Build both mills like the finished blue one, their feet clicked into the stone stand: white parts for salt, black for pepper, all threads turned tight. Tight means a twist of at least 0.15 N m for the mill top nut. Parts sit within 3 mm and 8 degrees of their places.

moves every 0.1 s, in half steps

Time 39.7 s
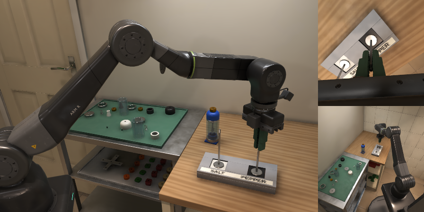C525 R567621419501600500547500412006e479534414

hold
hold
R497514501
R497504501
R497498501
R497494501
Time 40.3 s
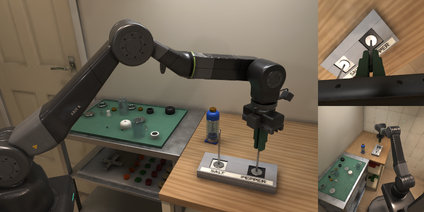C525 R567622419501600500547500412005e479533414

hold
hold
R497494501499500502523
hold
hold
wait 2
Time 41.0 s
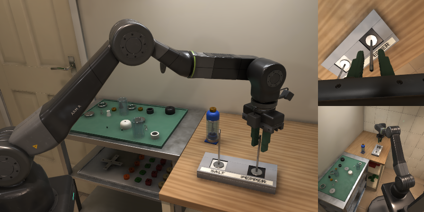C525 R567621419500600500547500412028e478533414

hold
hold
hold
R498486499
R498468499
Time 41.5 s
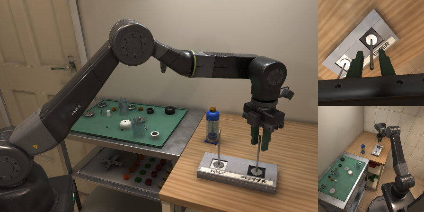C525 R567619419500600500547500412028e478533414

R496440498
R493418501
R478410514501500498500
R458420529502502496500
R436450544503504493500
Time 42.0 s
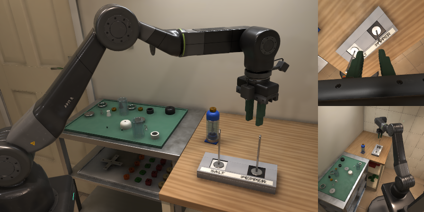C525 R561599424502600501546500411028e470524414

R423482555503504493500
R418498562503504493500
R417502563504506491500
R417504563506506492500
R417504563505506494500
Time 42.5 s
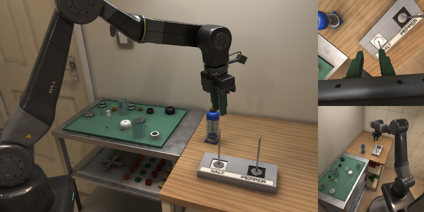C525 R538599441510599505542500409028e450508418

R417506563503504493500
R419506564504504491503
R419508564504506491500
R420508565503506493500
R420510565503504493500
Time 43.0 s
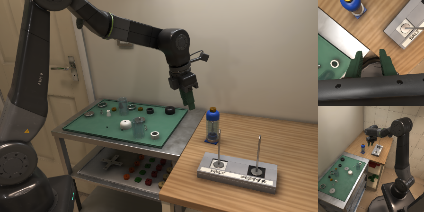C525 R516601459519598507537499407031e433500421

R422510566506504492500
R422510566506504492500
R422512566504506491500
R424514567504506491503
R423514569503504493504
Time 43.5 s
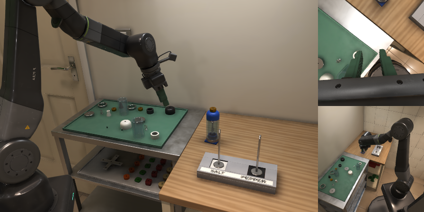C525 R495605478528596509532499405031e420497425

R425514569503504493500
R427516570504504491500
R428518568504504491500
R428518568503506493504
R429518571503506493500
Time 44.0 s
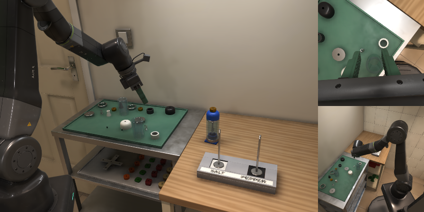C525 R475610498536593509527499404039e412498433

R430520572504504491500
R431520570504504491500
R433520571503504493505
R432522573503504493500
R434524573504504491503
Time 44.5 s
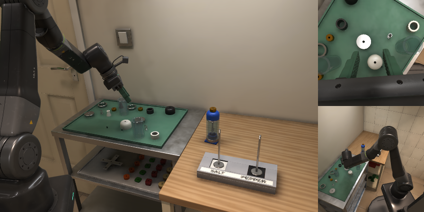C525 R456616519544589510523499403047e405503447

R434524573504506491500
R436524574503506493503
R436526574501504492500
R439526573501504492503
R439528573503504493500
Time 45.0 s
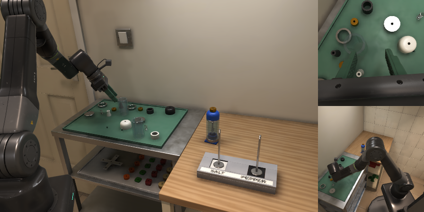C525 R438624540552585509518499402053e395514464

R438528575504504491503
R440528576502504490500
R441530577501504492504
R444532576501504492500
R444530576501504492503
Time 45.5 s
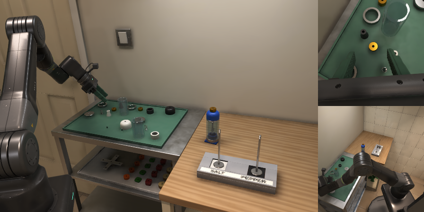C525 R422632561560580507513499401063e384532480

R446528572501504492500
R451526566503504493500
R465520548502502495500
R479512528502500496500
R492504512
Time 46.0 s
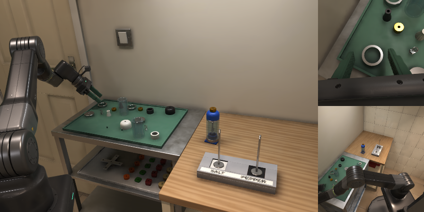C525 R411638575564577507511500401063e376550490

hold
hold
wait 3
R503498497
hold
R503500497
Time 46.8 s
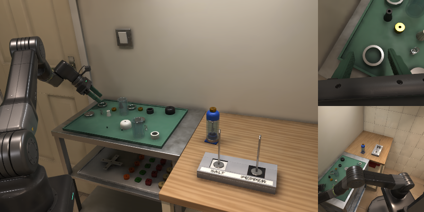C525 R412638575564577507511500401063e376550490

hold
hold
R502504496
R504512495
R511524496
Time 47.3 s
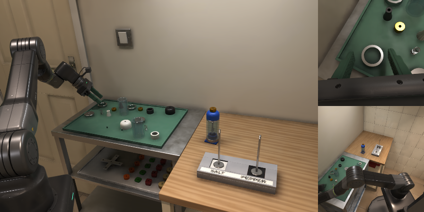C525 R413640575564577507511500401063e377551490

R513530495
R511526496
R508516497
R505508498
hold
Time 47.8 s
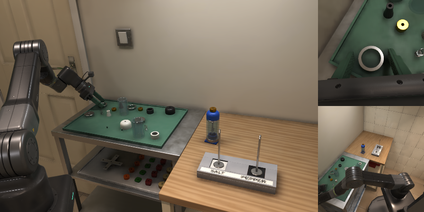C525 R415645574564577507511500401063e378554492

hold
R501498498500500500460
R501500498500500500460
R501500498500500500460
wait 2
R501498498500500500490
R501498498500500500490
R501498498500500500490
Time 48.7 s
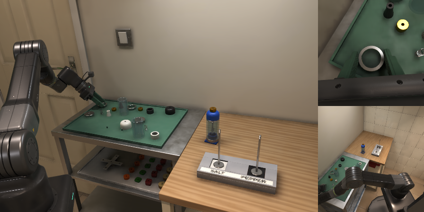C525 R415646574564577507511499401048e378554492

hold
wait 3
R502484496
R505468494
R521446483502496501500
R537430471500490500500
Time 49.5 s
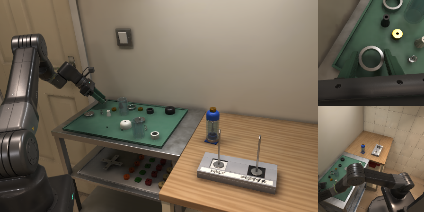C525 R418637572564577509513500401048e379548489

R554424458500486500500
R563430452500484500500
R568436447500484500500
R570440446500484500500
R571444444500482500500
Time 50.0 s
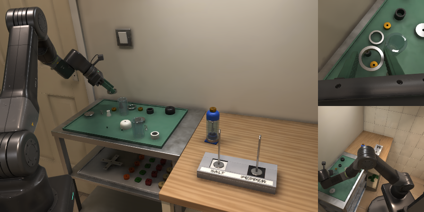C525 R436619559561577519529500404048e390525474

R572446442500482500500
R572446442500482500500
R572448442500480500500
R571452440498480499500
R572454438500482500500
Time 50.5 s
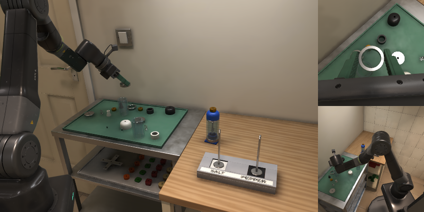C525 R455606543557577529546500411048e401509456

R573456436500482500500
R572458433500480500500
R571462431500480500500
R570464428500480500500
R568468427501480498500
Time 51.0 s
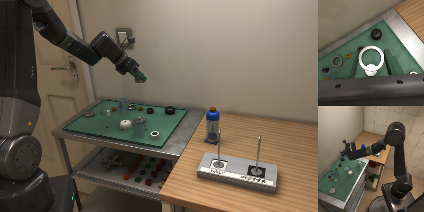C525 R475595524550577540563500422048e409499437

R569472426501480498500
R568476423500480500500
R566478422498478499500
R567482420498478499500
R566486418498478499500
